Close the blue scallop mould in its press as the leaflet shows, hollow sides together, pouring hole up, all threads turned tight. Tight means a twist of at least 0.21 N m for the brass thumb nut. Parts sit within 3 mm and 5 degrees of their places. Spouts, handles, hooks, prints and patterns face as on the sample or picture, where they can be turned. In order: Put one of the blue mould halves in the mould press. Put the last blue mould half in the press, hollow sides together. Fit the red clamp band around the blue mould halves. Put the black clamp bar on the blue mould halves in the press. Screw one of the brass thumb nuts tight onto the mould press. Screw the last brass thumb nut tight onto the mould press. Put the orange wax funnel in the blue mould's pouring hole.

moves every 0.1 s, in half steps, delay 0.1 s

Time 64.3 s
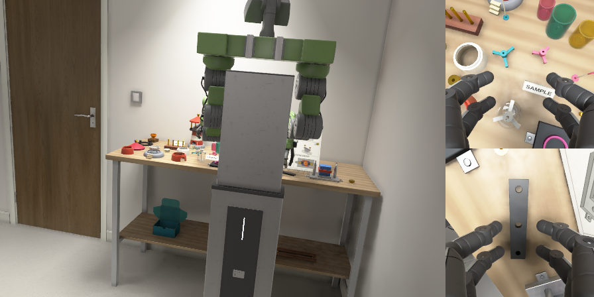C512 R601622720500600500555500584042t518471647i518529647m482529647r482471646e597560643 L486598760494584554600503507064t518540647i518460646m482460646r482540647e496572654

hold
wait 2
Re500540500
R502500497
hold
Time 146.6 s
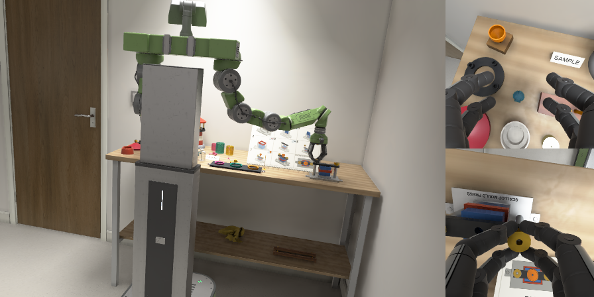C512 R640610711500600500401500514001t519491646i518508646m482508646r482491646e567558688 L405598817496584554600503503064t518540647i518460646m482460646r482540647e411567710

R497496498500612500500t499508497m500487494r500513494
R497494498500612500500i500486494m500487494
R497494498500612500500t499508497m500486494r500514494
R497494498500612500500m500487494r500513494e502488501
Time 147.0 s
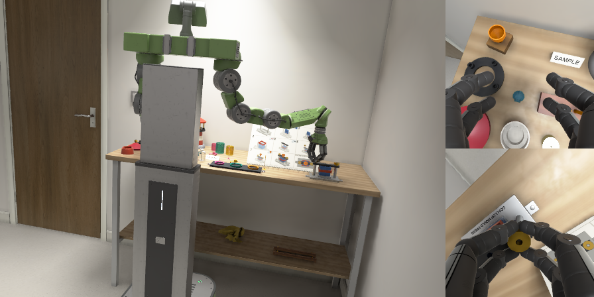C512 R640610711500600500441500580000t519492645i518507646m482507646r482492645e567555688 L406598817496584554600503503064t518540647i518460646m482460646r482540647e411567710

R497494498500612500500t500506497i500489495m500489495r500511495
R497494498500614500500t500505498i500491496m500491496r500509496
R497496498500612500500t500504498i500492496m500492497r500508497
R497496498500612500500i500493496m500493497r500507497
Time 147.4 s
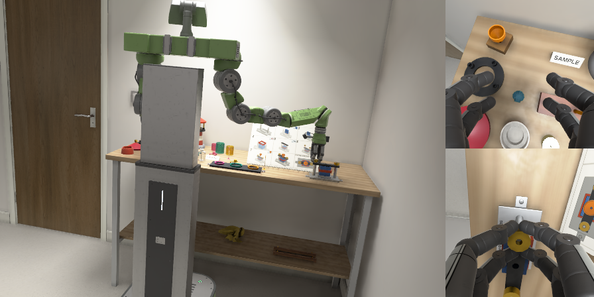C512 R640610711499600500516500599000t519491646i518507646m482507646r482492646e567552688 L406598817496584554600503503064t518540647i518460646m482460646r482540647e411568710

R495494496500612500500t499503498i500494497m500494497r500507497
R497496498500612500500r500506497
R497496498498612499500i500492497m500492497r500507497
R497494498498612499500t500506497i500489495m500489495r500511495e499498502 Le500498503
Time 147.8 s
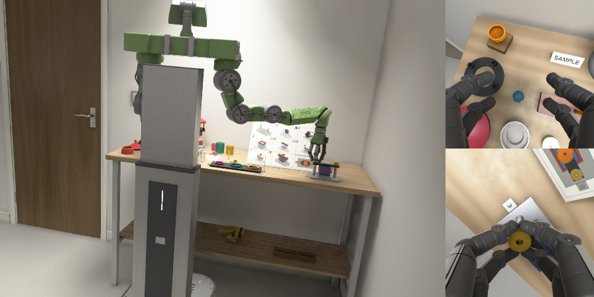C512 R641610711499600500581501558001t519491645i518508646m482508646r482491646e567548688 L406598817496584554600503503064t518540647i518460646m482460646r482540647e411568710

R496494499501612498500t500509497i500486494m500486494r500513494
R497494498501612498500r500514494
R496494499500612500500
R496494499500612500500t499506497i500489495m500489495r500511495
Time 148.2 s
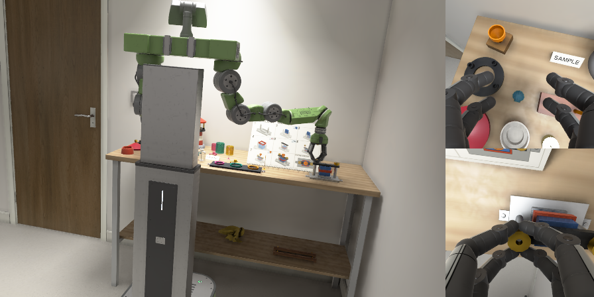C512 R641610711500600500597500474000t519492646i518507646m482507646r482492646e567545688 L406598817496584554600503503064t518540647i518460646m482460646r482540647e411567710

R496494499500614500500t499504498i500492496m500492496r500508496
R496494499501614498500t499502499i500494498m500494498r500505498
R496494499500612500500t499501499i500496498m500496498r500504498
R496496499500612500500r500504498
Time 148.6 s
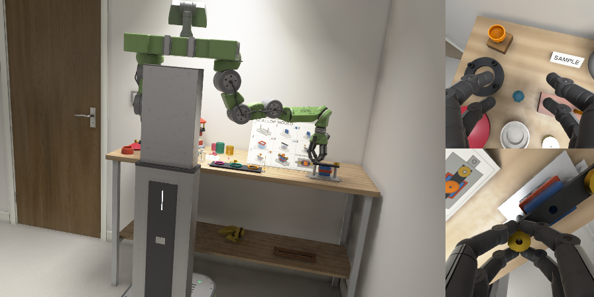C512 R640610711500600500549500413001t519491646i518508647m482508646r482491646e567541688 L406598817496584554600503503064t518540647i518460646m482460646r482540647e411567710

R497496500500612500500i500496498m500496498r500503498
R497494500500590500500t500501499i500498499m500498499r500502499
R496494499500552500500t500501500i500500501m500499500r500501500
R497496498500520500500t500499500i500501500m500501500r500499500
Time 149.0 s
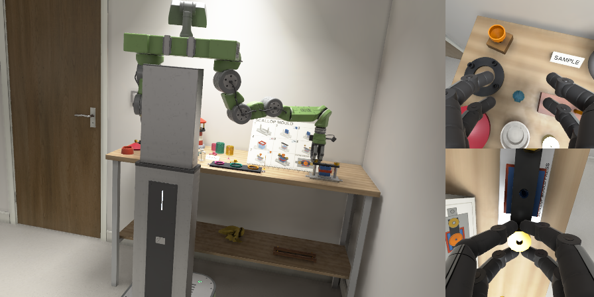C512 R640610711499600500483500401002t519490646i518509647m482509646r482491646e567540688 L405598817496584554600503503064t518540647i518460646m482460646r482540647e411567710

Rt500498500i500501500m500501500r500498500
Rt500497500i500502500m500502500r500498500
Rt500497500i500503500m500503500r500497500
Rt500492501i500511500m500509500r500491500
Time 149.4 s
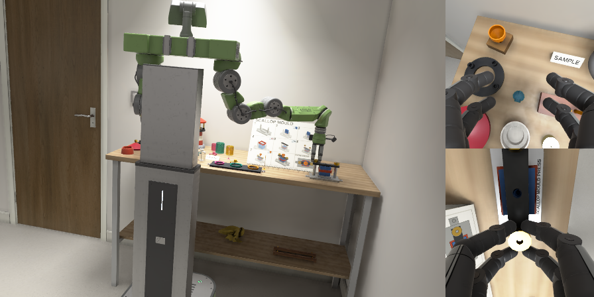C512 R640610711500600500479500402006t519488646i518510647m482511647r482489646e567540688 L405598817496584554600503503064t518540647i518460646m482460646r482540647e411567710

Rt500494501i500511499m500510500r500490500
Rm500506500r500494500
Ri500502500m500502500
R497498500500480500500
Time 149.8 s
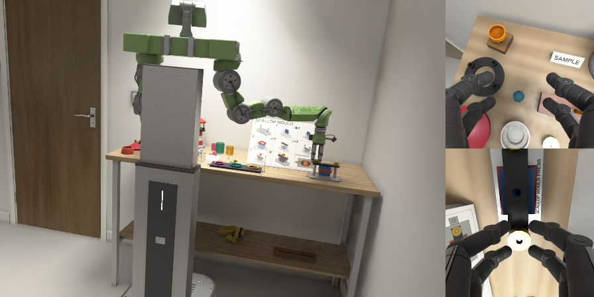C512 R640610711500600500479500402023t519482647i518521646m482520647r482480646e567540688 L405598817496584554600503503064t518540647i518460646m482460646r482540647e411567710

R497496500501440498500i500498500r500501500
R498496499501404498500
R497498498500390500500i500499500
R497498498500388500500
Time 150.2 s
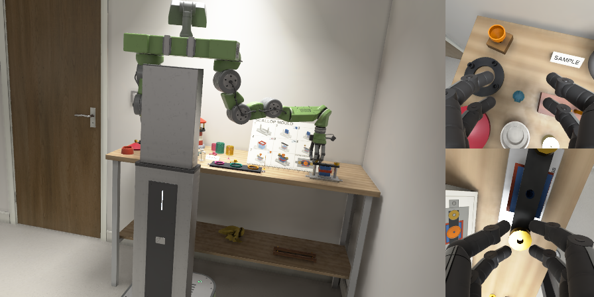C512 R640609711500600500515500401022t519481647i518519646m482520647r482481646e567542688 L405598817496584554600503503064t518540647i518460646m482460646r482540647e411567710

R498498499500388500500
R498498499500388500500
R498498499500388500500
R497498498500388500500
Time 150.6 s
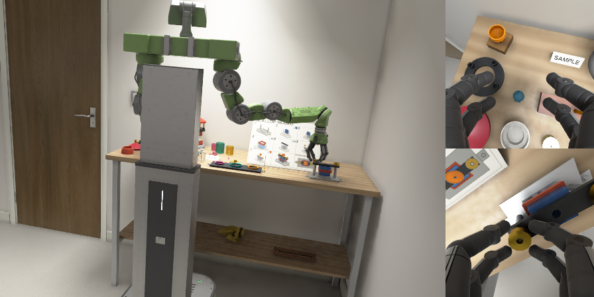C512 R640609711500600500581500441022t519481647i518519647m482520647r482481646e567545688 L405598817496584554600503503064t518540647i518460646m482460646r482540647e411567710

R497498498501388498500
R497498498500388500500
R497498498500386500500
R498496499500388500500
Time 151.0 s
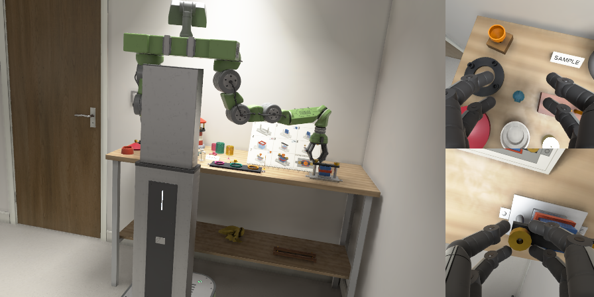C512 R640610711500600500599500516022t519481647i518519647m482520647r482481646e566548688 L405598817496584554600503503064t518540647i518460646m482460646r482540647e411567710

R498498499500388500500
R498498499500388500500
R496498499500388500500
R497498498500388500500
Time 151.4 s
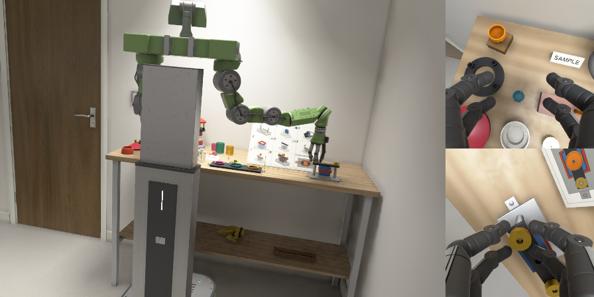C512 R640609711500600500557500582022t519481647i518519647m482520647r482481646e567551688 L405598817496584554600503503064t518540647i518460646m482460646r482540647e411567710

R497498498500388500500
R498498499500386500500
R498498499500388500500
R498496499500388500500
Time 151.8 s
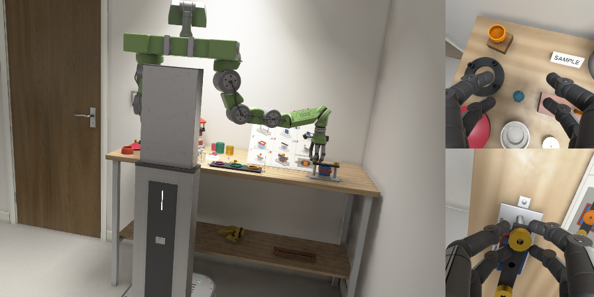C512 R640610711500600500482500598022t519481647i518519647m482520647r482481646e567555688 L405598817496584554600503503064t518540647i518460646m482460646r482540647e411567710

R497496498500388500500
R497498498500388500500
R496498499500388500500
R497498500500388500500t499505500i500495500m500495500r500504500
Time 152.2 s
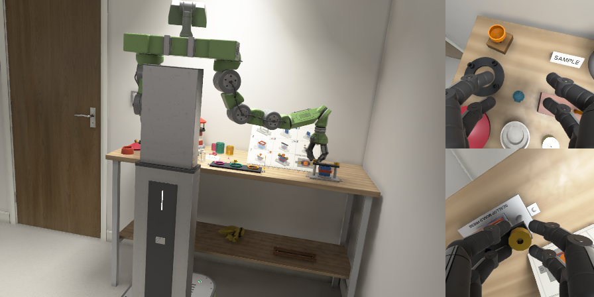C512 R640609711500600500417500556022t519481647i518519647m482520647r482481646e567557688 L405598817496584554600503503064t518540647i518460646m482460646r482540647e411567710

R498498499500388500500
R497498498500388500500t500506500i500495500m500495500r500504500
R497498498501388498500t500505500i500495500m500494500r500504500
R497498498501408498500t500504500i500495500m500495500r500504500
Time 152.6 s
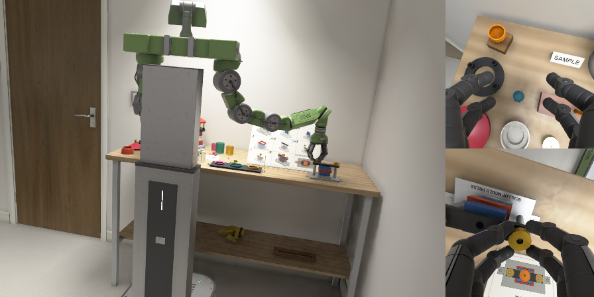C512 R640609711500600500402500480012t518487647i518515647m482515647r482485646e568559688 L405598817496584554600503503064t518540647i518460646m482460646r482540647e411567710

R498498499500448500500t500500499m500496500r500504500
Rt500505498i500493497m500492497r500507497
Rt500510496i500487494m500486493r500513494e505530504
Rt500510496i500486493m500485493r500514494e503530502
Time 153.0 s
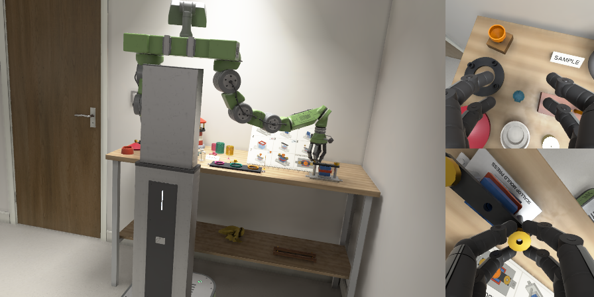C512 R640610711500600500419500442004t519490646i518510647m482511647r482488646e568561688 L405598817496584554600503503064t518540647i518460646m482460646r482540647e411567710

Re503530502
Ri500489495m500489495r500511495
Rr500510496
R497494498501504498500t499506498i500490496
R497494498501540498500t499505498i500491496m500491496r500509496
R498496499500582500500i500492497r500508497
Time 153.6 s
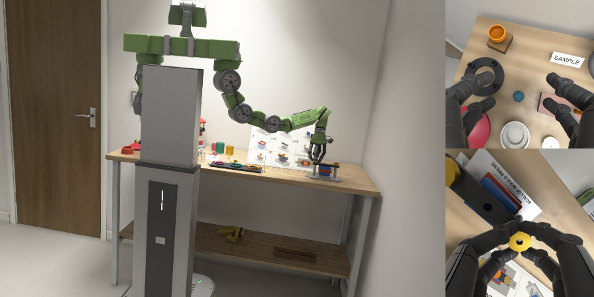C512 R640610711500600500418500443000t519494645i518508645m482508645r482490645e568561688 L405598817496584554600503503064t518540647i518460646m482460646r482540647e411567710

R497496500500606500500t499504498i500493497m500493497r500507497
R497496500500610500500m500492497
R498496499500610500500i500492497
R498496499500612500500t500506498m500491497r500508497
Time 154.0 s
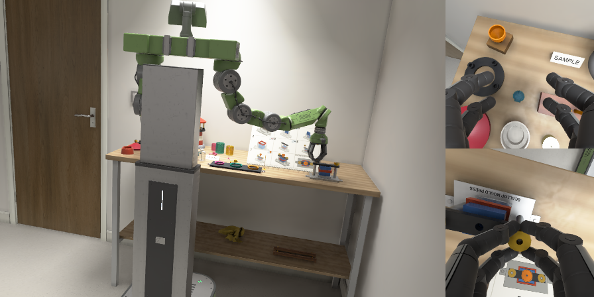C512 R640610711500600500401500514000t519493646i518509646m482509646r482490645e567558688 L405598817496584554600503503064t518540647i518460646m482460646r482540647e411567710

R497496498500612500500t500505498m500491496
R498496499500614500500r500507497
R498496499500612500500t499504498i500494497m500493497r500506498
R498496499500612500500t499503499i500495498m500495498r500504498
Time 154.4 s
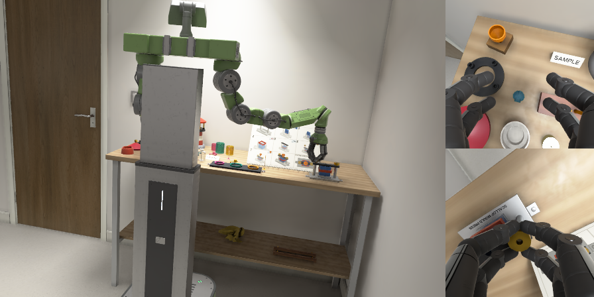C512 R640610711500600500432500574000t519493646i518508646m482509646r482490646e567555688 L405598817496584554600503503064t518540647i518460646m482460646r482540647e411567710

R497496498500612500500t499502499i500496498e500488500
R497496498500612500500m500496499r500503499
R497496498500612500500i500497499
R497496498500612500500
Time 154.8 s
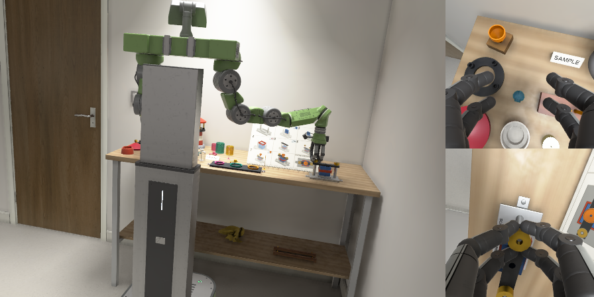C512 R640610711500600500504500600000t519492646i518509646m482509646r482490646e567552688 L405598817496584554600503503064t518540647i518460646m482460646r482540647e411567710

R497496498500612500500m500495498
R497496498500612500500
R497496498500612500500e500492500
R497496498500612500500m500496498e500500500
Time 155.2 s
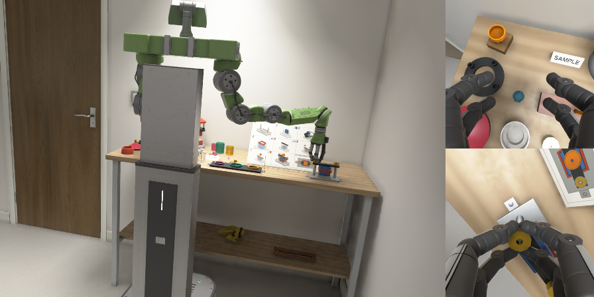C512 R640610711499600500574501567001t519492646i518509646m482510646r482490646e567548688 L405598817496584554600503503064t518540647i518460646m482460646r482540647e411567710

R497496498500612500500
R497496498500612500500e500500500 Le500496503
R497496498498612499500m500495498
R497496498498612499500i500496498
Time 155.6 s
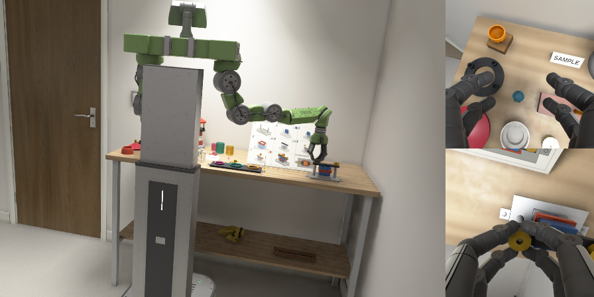C512 R640610711499600500600501495001t519492646i518509646m482510646r482490646e567547688 L406598817496584554600503503064t518540647i518460646m482460646r482540647e411568710

R497496498500612500500r500504498
R497496498501610498500
R497494498501612498500i500496498m500494498
R496494499500612500500t500504498i500495498r500505498
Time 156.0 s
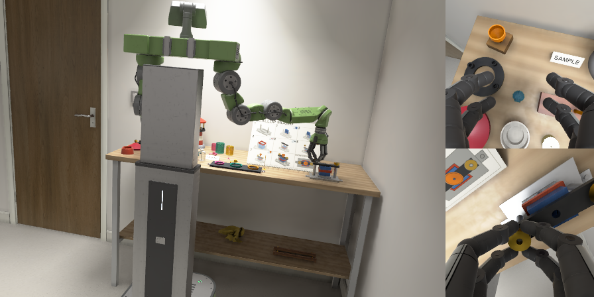C512 R640610711500600500560500420001t519492646i518509646m482510646r482490646e566543688 L406598817496584554600503503064t518540647i518460646m482460646r482540647e411568710

R497496498500612500500m500493497
R496496499500608500500
R496494499500576500500t499501499i500498499m500497498r500502499
R496494499500538500500t499494500i500505500m500504500r500496500
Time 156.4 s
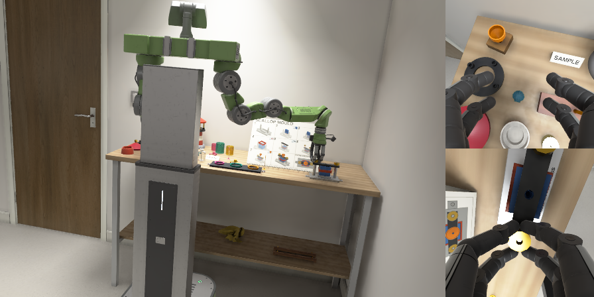C512 R640610711500600500495500400000t519492646i518509646m482509646r482490646e567541688 L406598817496584554600503503064t518540647i518460646m482460646r482540647e411568710

Rt499490501i500510501m500509501r500492501
Rt500490501i500510501m500509501r500491501
R497498498m500507501
Rm500503500r500497500
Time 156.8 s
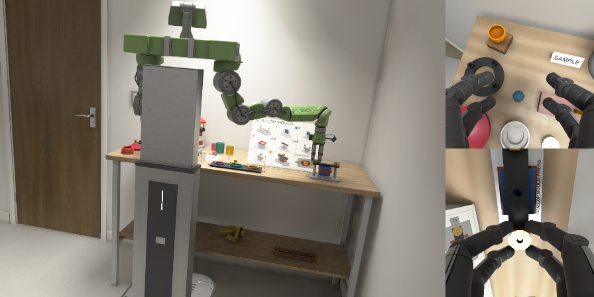C512 R640609711500600500479500402020t518482647i518518647m482518647r482482647e567541688 L405598817496584554600503503064t518540647i518460646m482460646r482540647e411568710

R498500499500496500500i500501500
R498500499500462500500
R498498499500420500500
R497498498500394500500
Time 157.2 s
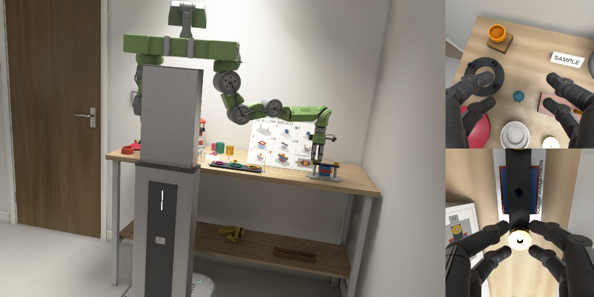C512 R640610711500600500488500401023t519481647i518519647m482519647r482481646e567541688 L405598817496584554600503503064t518540647i518460646m482460646r482540647e411568710

R497496498501388498500
R497498498501388498500
R497498498500388500500
R498498499500388500500
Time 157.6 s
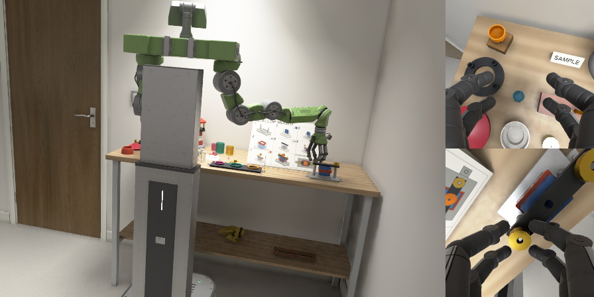C512 R640609711500600500560500420023t519481647i518519647m482519647r482481646e566545688 L405598817496584554600503503064t518540647i518460646m482460646r482540647e411568710

R498498499500388500500
R498498499500388500500
R497498498500388500500
R496498499500388500500
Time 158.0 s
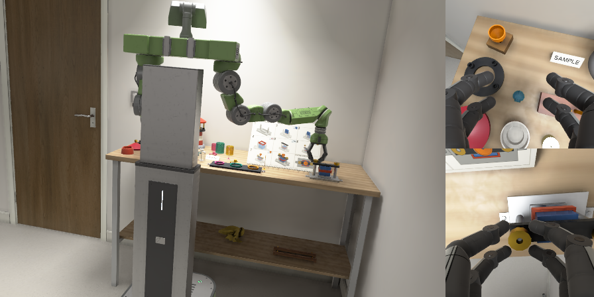C512 R640610711500600500600500496023t519481647i518519647m482519647r482481646e567548688 L405598817496584554600503503064t518540647i518460646m482460646r482540647e411568710

R497498498500388500500
R498498499500388500500
R498498499500388500500
R497498498500388500500
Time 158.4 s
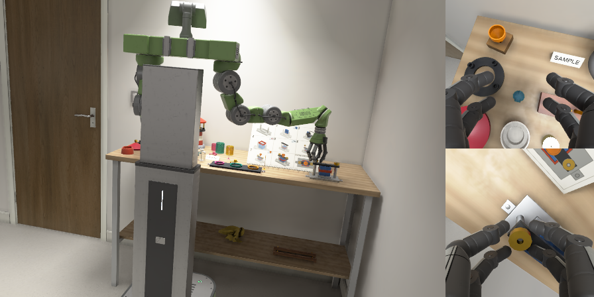C512 R640610711500600500579500561023t519481647i518519647m482519647r482481646e567551688 L405598817496584554600503503064t518540647i518460646m482460646r482540647e411568710

R497498498500388500500
R498498499500388500500
R498498499500388500500
R498496499500390500500
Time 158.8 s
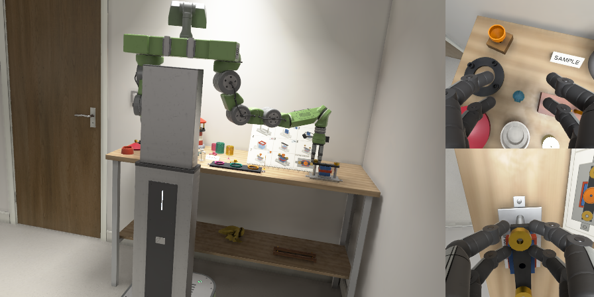C512 R640610711500600500503500600023t519481647i518519647m482519647r482481646e567555688 L405598817496584554600503503064t518540647i518460646m482460646r482540647e411568710

R497498498500390500500
R496498499500388500500
R497498498500388500500
R498498499500388500500
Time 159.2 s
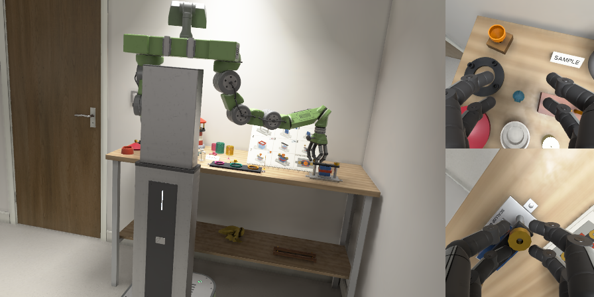C512 R640610711500600500439500579023t519481647i518519647m482519647r482481646e567557688 L405598817496584554600503503064t518540647i518460646m482460646r482540647e411568710

R497498498500388500500t500503500i500497500m500497500r500502500
R496498499500388500500t500505500i500495500m500495500r500505500
R498498499500390500500t500505500i500495500m500495500
R498498499500390500500t500505500i500495500m500495500r500505500
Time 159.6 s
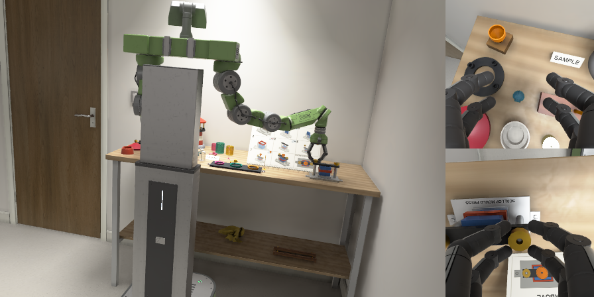C512 R640610711500600500400500502016t519484647i518516647m482516647r482483647e568560688 L405598817496584554600503503064t518540647i518460646m482460646r482540647e411568710

R497498498500392500500t500505500i500495500m500495500r500505500
R497498498500426500500t500504500i500495500m500495500r500505500
Rt500504499i500494498m500494498r500506498
Rt500511495i500483492m500484492r500517492
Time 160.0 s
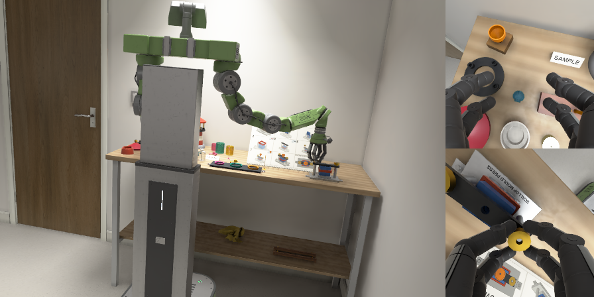C512 R640610711500600500416500446006t519489647i518512647m482511647r482487647e568562688 L405598817496584554600503503064t518540647i518460646m482460646r482540647e411568710

Rt499512494i500481490m500481490r500519490
Rt499507496i500489495m500488494r500511495
R498494499501500498500t499505498m500489496r500510496
R498494499501520498500i500492497m500491496r500509497
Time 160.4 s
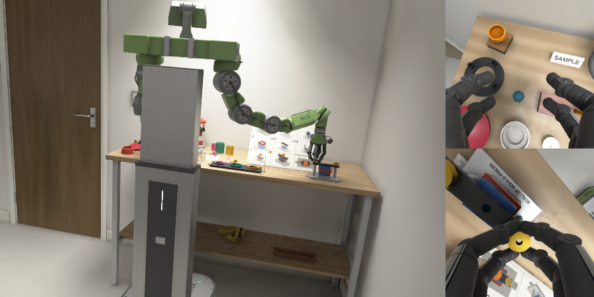C512 R640610711500600500417500444000t519493645i518507645m482508645r482492645e568562688 L405598817496584554600503503064t518540647i518460646m482460646r482540647e411568710

R498494499500560500500i500491496m500489496
R498496499500594500500t499506497i500490496m500488495r500510496
R498496499500610500500
R497496498500612500500i500491496m500489495r500509496
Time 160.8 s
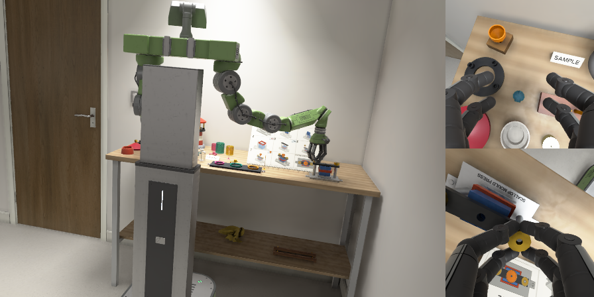C512 R640610711500600500401500486000t519493645i518507645m482509646r482492645e567560688 L405598817496584554600503503064t518540647i518460646m482460646r482540647e411568710

R498496499500612500500t499505498i500492497m500490496r500508497
R498496499500610500500t499504498i500493497m500491496r500507497
R497496498500610500500t499504499m500492497r500506498
R497496498500612500500t499503499i500494498m500493497
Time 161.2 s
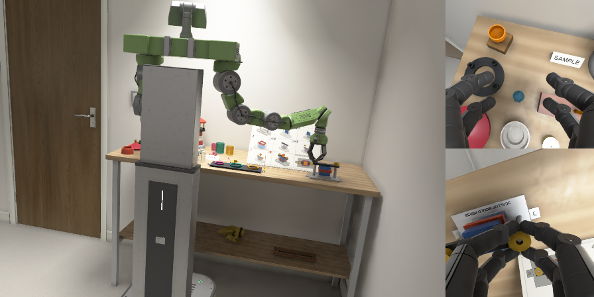C512 R640610711500600500415500552000t519493645i518508646m482509646r482491646e567557688 L405598817496584554600503503064t518540647i518460646m482460646r482540647e411568710

R497496498498612499500i500495498r500505498
R497496498498612499500t499502499i500496498m500495498r500504498e499490502
R497496498500612500500t499501500i500498499m500496499r500503499
R497496498500612500500m500497499r500502499
